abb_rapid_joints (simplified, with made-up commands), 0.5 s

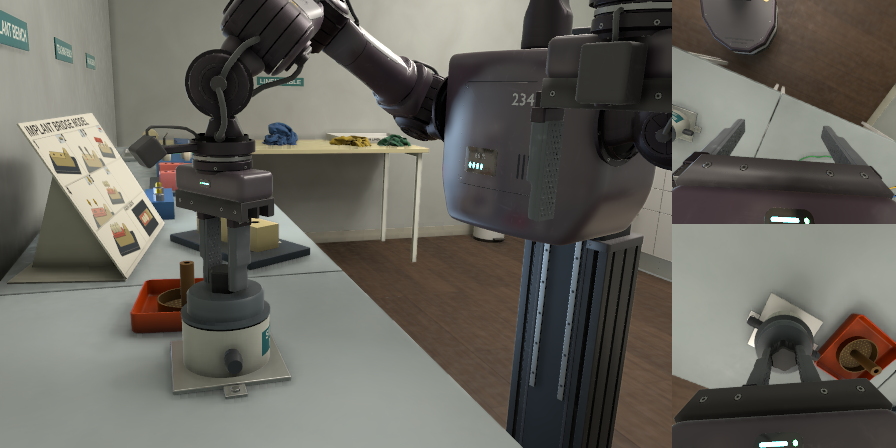R joints 119 0 -123 65 -73 40 -43, 573 -18 106, 0 0 -100, 26 -97 0, 33. L joints -14 142 22 100 -78 49 123, 450 352 230, 0 0 -100, 0 100 0, 110. Torso joints 626. Base. Camera 829 548 310, -57 -79 -23, -81 58 2
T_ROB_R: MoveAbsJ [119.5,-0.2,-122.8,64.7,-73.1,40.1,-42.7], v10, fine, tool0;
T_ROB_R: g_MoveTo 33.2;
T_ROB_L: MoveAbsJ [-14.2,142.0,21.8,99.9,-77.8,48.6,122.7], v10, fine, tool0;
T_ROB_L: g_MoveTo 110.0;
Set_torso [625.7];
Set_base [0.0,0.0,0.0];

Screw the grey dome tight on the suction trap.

T_ROB_R: MoveAbsJ [119.5,0.0,-122.4,65.0,-73.4,39.8,20.6], v10, fine, tool0;
T_ROB_R: g_MoveTo 0.2;
T_ROB_L: MoveAbsJ [-14.1,141.9,21.7,100.0,-77.8,48.6,122.6], v10, fine, tool0;
Set_base [0.1,0.0,0.0];
